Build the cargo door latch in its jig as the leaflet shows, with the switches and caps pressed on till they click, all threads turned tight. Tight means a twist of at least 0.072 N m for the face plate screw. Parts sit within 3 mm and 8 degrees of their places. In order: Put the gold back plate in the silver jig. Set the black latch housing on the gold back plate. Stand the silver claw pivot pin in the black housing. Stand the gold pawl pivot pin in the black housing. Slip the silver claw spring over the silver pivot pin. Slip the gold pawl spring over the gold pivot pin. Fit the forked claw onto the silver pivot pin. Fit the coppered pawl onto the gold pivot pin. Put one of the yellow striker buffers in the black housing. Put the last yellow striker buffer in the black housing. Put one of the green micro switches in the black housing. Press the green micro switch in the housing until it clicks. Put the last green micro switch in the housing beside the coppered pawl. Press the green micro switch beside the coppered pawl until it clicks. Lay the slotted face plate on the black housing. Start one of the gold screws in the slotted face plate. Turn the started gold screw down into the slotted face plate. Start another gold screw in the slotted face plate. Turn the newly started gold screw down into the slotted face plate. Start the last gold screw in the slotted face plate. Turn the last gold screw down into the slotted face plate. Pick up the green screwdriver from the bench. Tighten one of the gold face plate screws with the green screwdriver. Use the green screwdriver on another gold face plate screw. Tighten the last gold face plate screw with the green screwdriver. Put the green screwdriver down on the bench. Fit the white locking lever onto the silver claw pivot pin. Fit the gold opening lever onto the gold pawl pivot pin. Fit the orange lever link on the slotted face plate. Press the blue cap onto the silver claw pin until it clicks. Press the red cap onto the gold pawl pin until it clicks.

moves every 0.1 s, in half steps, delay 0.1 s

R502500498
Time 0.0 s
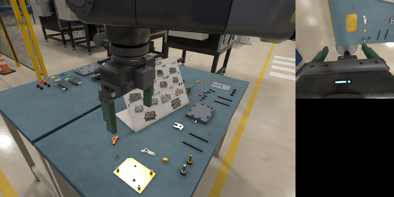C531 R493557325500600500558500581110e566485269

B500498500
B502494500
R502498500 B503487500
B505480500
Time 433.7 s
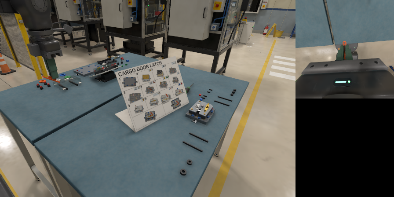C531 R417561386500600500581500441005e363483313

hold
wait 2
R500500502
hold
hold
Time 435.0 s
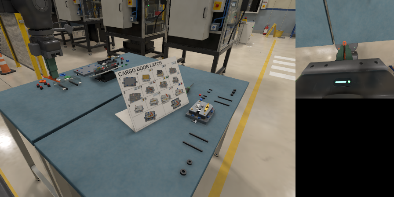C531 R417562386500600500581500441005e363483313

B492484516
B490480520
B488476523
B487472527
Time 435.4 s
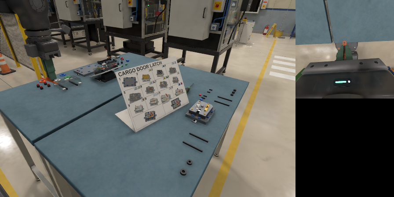C531 R416562382500600500584500446005e367483304

B485468531
B483465534
B481462538
B480458541
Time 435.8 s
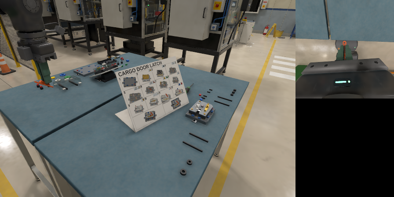C531 R416562374500600500588500453005e373483295

B479454544
B477451547
B476449550
B475446552
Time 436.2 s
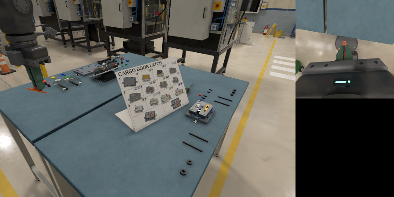C531 R416562363500600500594500465005e384483279

B474443554
B473441557
B472439559
B471438560
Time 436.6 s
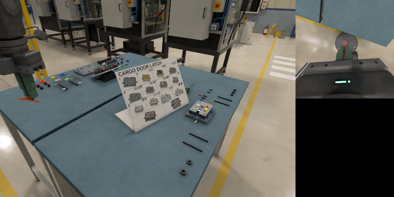C531 R419561347500600500599500484005e407483256

B471436562
B471435563
B470434564
B470433564
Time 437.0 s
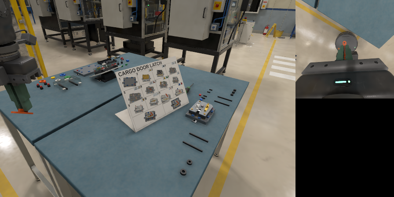C531 R425561332500600500600500503005e430483240

B470432565
B470432565
B470433565
B470433564
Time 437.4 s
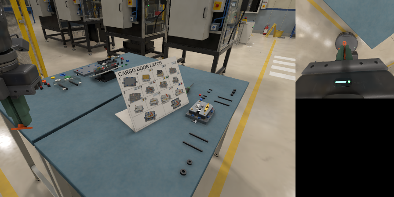C531 R434561318500600500597500523005e458483229

B470434564
B470435563
B471436562
B471437561
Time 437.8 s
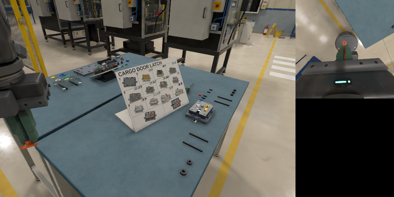C531 R446561306500600500591500541005e486483224

B472439559
B473441557
B474443555
B475445553
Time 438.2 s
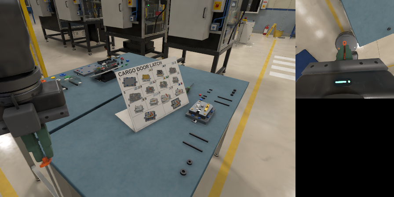C531 R459561298500600500582500557005e513483224

B476448550
B477451547
B478454544
B480458542
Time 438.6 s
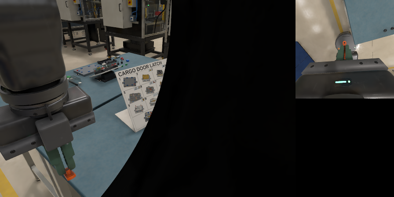C531 R470561293500600500573500569005e534483228

B481461539
B483464535
B484468531
B486472527
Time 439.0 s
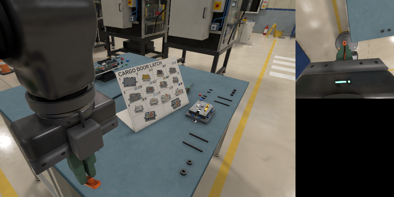C531 R479561290500600500565500576005e547483231

B488475524
B490479520
B492484516
B494488512
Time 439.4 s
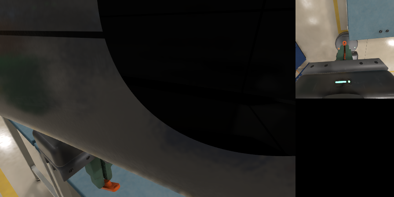C531 R485561289500600500559500581005e559483236

B496492508
B497496504
B499497501
B502493500
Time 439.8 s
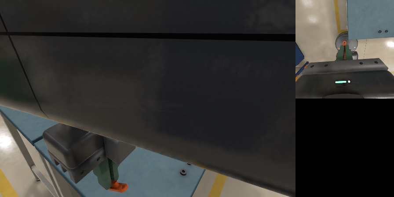C531 R487562289500600500557500582005e561483237

B503486500
B504479500
B506472500
B507465500
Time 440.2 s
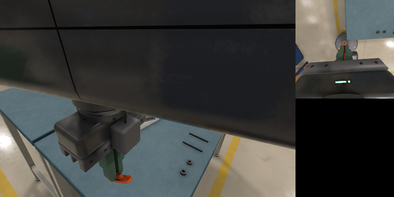C531 R490561295500600500557500582005e564483245

R502500504 B508459500
B509454500
B511449500
B511445500
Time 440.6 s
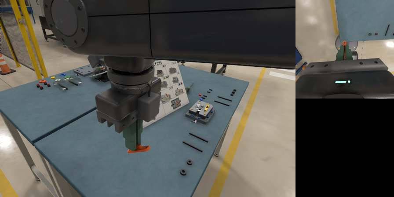C531 R496561310500600500557500582005e570483258

B512441500
B513437500
B513434500
B513432500
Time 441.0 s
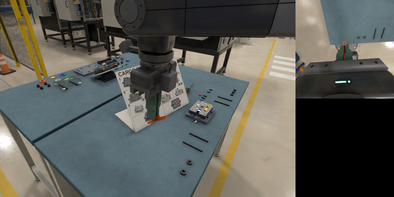C531 R506561334500600500557500582005e580483283

B514431500
B514430499
B514431499
B514432500
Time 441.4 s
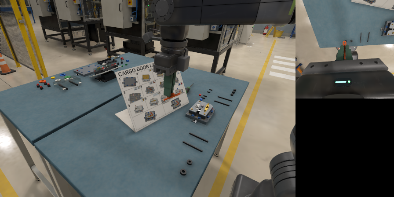C531 R521562367500600500557500582005e596483319

B514433500
B513435500
B512438500
B512442500
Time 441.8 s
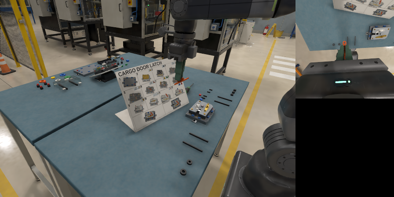C531 R532562395500600500557500582005e607483346

B511447500
B510451500
B509456500
B508462500
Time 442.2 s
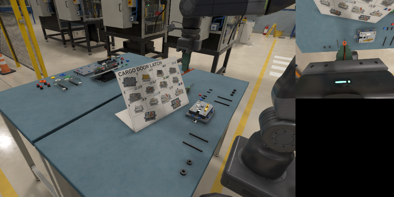C531 R541562414500600500557500582005e614483362

B506469500
B505475500
B504482500
B502489500
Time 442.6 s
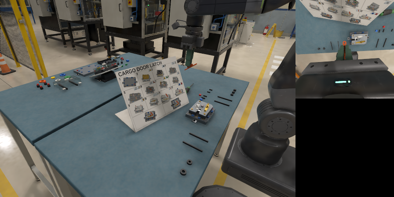C531 R547561429500600500557500582005e621483377

hold
hold
hold
hold
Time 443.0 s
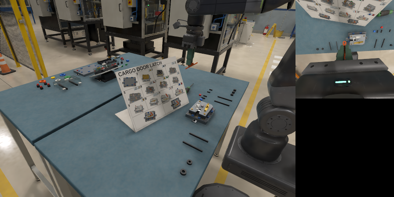C531 R547561430500600500557500582005e621483378

hold
hold
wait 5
R498522496505494507500
R495550489509488513500
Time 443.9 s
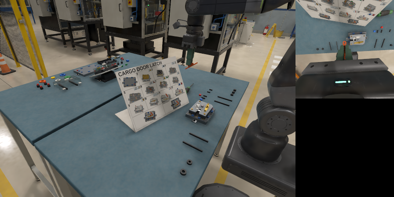C531 R547564430498600501556500583005e622483378

R492576483514480522500
R488594481517474530500
R488602479516472534500
R487604474514472534500
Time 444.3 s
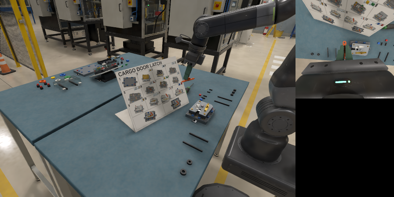C531 R545580426481598509542500591005e626483376

R487604474512472536500
R487600474510472535500
R492578481509480527500
R495556487506486519500
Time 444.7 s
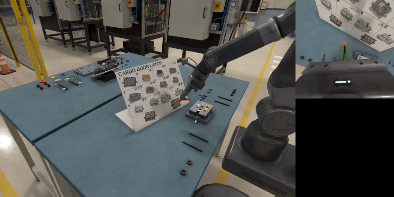C531 R542603421455589510523500597005e622483378

R497544488502488514500
R497544490502490514500
R497544492501490512500
R497546492501492508500
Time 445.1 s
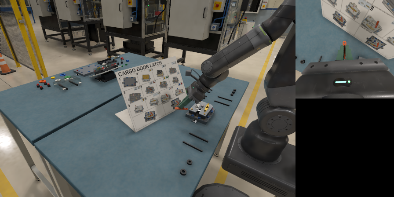C531 R542614418443582508514500599005e609484384

R497546492501492508500
R497548492499492508500
R497552494499494508500
R498556496501496506500
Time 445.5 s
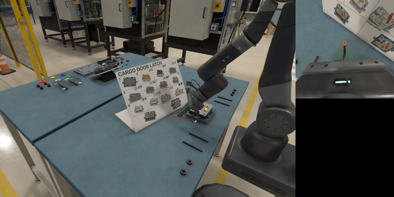C531 R541625416439579506510500600005e597488397

R498546500
R500532500500498502500
R502516498
hold
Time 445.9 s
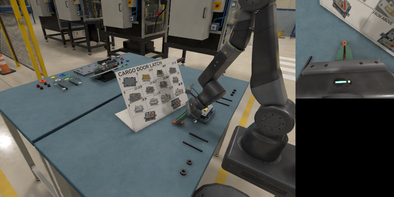C531 R540633417438578505509500600005e589494409

R502500498
hold
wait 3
R500500498
R500500496
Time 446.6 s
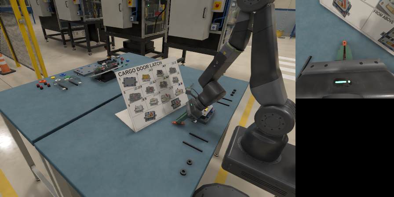C531 R541633417438578505508500600005e589494410

hold
hold
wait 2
R502502500
R502506500
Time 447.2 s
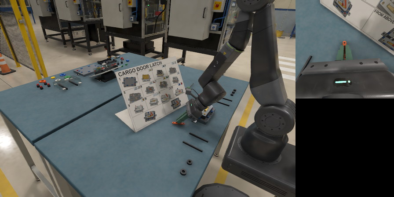C531 R541633416438578505508500600005e589494410

R500508500
hold
hold
R500500498500500500513
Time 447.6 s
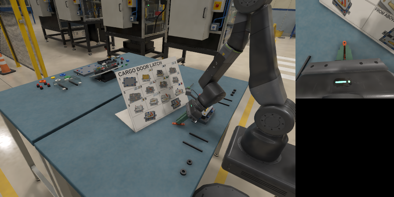C531 R541634416438578505509500600005e588495411

hold
hold
hold
hold
hold
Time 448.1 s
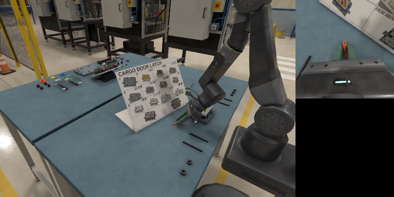C531 R541635416438578505509500600018e588495412

R500478498
R502460498
R503464494499498492500
R500478498498500486500
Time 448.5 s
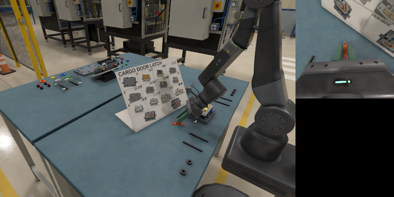C531 R541629416438578505508500600018e592492405

R496482502498502484500
R496482504500502482500
R494480503500500484500
R494486501500500482500
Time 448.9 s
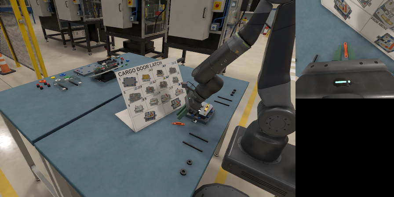C531 R540624416449586503508501600018e596487390

R494496501499502476500
R492502499497502472500
R494504501499502470500
R496502502499502470500
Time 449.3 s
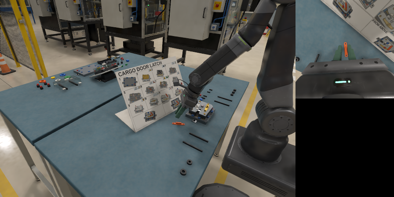C531 R538624416468595502509500600018e593488387

R494506501496502463500
R494512503495500455500
R494518503498500464500
R496520502498500480500
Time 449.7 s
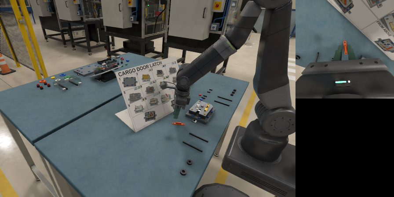C531 R537627417496600500509500600018e583492388

R500514498499500492500
hold
hold
R502498500
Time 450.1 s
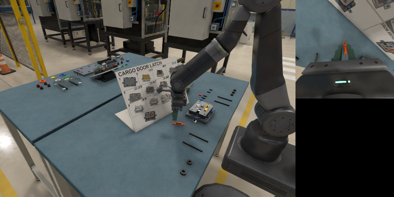C531 R536629417500600500509500600018e579493389

hold
hold
hold
R502498500
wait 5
R514508500
R526518499
